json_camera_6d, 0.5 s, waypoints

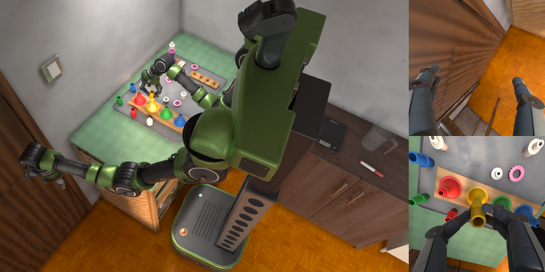R -273 -219 1518, -10 54 84, 99 11 4, 18, tips 0 -17 146, 12 18 147, -12 17 147. L -659 184 1215, -55 37 75, 81 44 38, 126, tips 0 75 145, 12 -74 147, -12 -74 147. Base. Camera 1325, 9 -54 -84
{"right": {"position": [-0.273, -0.219, 1.518], "rotation": [0.069, -0.837, 0.543, 0.993, 0.110, 0.044], "gripper": 0.018, "thumb": [0.000, -0.017, 0.146], "index": [0.012, 0.018, 0.147], "middle": [-0.012, 0.017, 0.147]}, "left": {"position": [-0.659, 0.184, 1.215], "rotation": [0.192, -0.817, 0.544, 0.812, 0.444, 0.380], "gripper": 0.126, "thumb": [0.000, 0.075, 0.145], "index": [0.012, -0.074, 0.147], "middle": [-0.012, -0.074, 0.147]}, "base": [0.000, 0.000, 0.000]}

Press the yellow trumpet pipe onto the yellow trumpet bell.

{"right": {"position": [-0.275, -0.208, 1.536], "rotation": [0.071, -0.838, 0.541, 0.993, 0.111, 0.041], "gripper": 0.003, "thumb": [0.000, -0.013, 0.144], "index": [0.012, 0.012, 0.145], "middle": [-0.012, 0.012, 0.145]}, "left": {"position": [-0.659, 0.183, 1.215], "rotation": [0.206, -0.813, 0.544, 0.811, 0.453, 0.370], "gripper": 0.126, "thumb": [0.000, 0.075, 0.145], "index": [0.012, -0.074, 0.147], "middle": [-0.012, -0.074, 0.147]}, "base": [0.000, 0.000, 0.000]}
